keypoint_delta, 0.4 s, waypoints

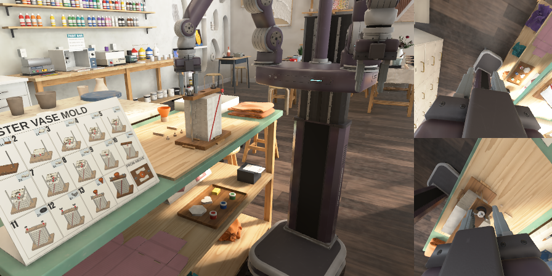R -76 206 1125, 1 100 -1, -97 1 -24, 42. L 433 151 796, 0 100 1, -94 0 35, 42. Base. Camera 1307, -1 34 94, 100 3 0

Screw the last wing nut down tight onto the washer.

R505501501493499498509499501 L500500500500500500500500500 B500500500
